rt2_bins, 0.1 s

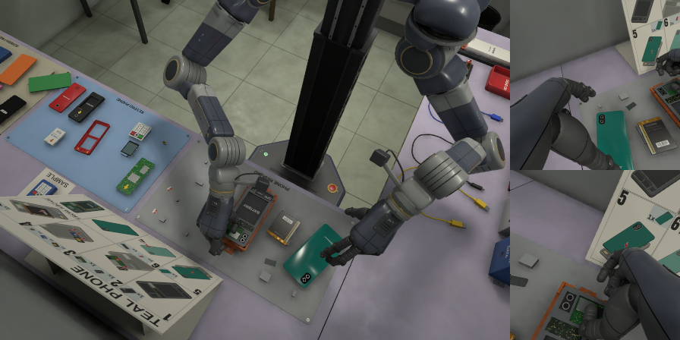R 555 11 33, 5 31 -95, 100 0 5, 21, tips 17 22 106, 17 73 108, 7 43 74, -10 41 65, -22 40 58. L 454 230 165, 0 -41 -91, -100 1 0, 96, tips 15 12 123, 23 -106 124, 6 -106 125, -10 -40 66, -22 -39 60. Base. Camera 774 166 880, -44 -21 -87, -50 86 5

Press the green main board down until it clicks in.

0 128 128 126 128 128 128 198 128 128 128 128 128 128 128 128 128 128 127 129 128 128 128 128 128 128 128 128 128 0 128 128 128 128 128 128 128 128 128 128 128 128 128 128 128 128 128 128
